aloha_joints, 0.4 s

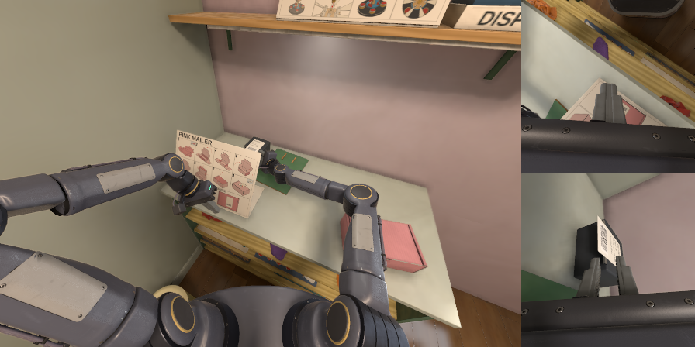R joints 19 83 55 70 3 -23 25, 775 0 99, 88 42 -23, 32 -17 93, 20. L joints 34 16 39 113 -6 55 6, 388 158 170, -1 -43 -90, 2 90 -43, 0. Torso joints 542. Base. Head 0 46. Camera 54 0 697, 69 0 -72, 0 -100 0
[0.588, 0.271, 0.684, 1.970, -0.098, 0.962, 0.111, 0.00, 0.340, 1.455, 0.965, 1.218, 0.052, -0.395, 0.434, 0.18, 0.542, 0.000, 0.000, 0.000, -0.001, 0.800]

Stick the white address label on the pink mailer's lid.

[0.589, 0.271, 0.684, 1.971, -0.097, 0.962, 0.110, 0.00, 0.223, 1.530, 0.952, 1.056, 0.059, -0.374, 0.433, 0.18, 0.542, 0.000, 0.000, 0.000, 0.000, 0.800]
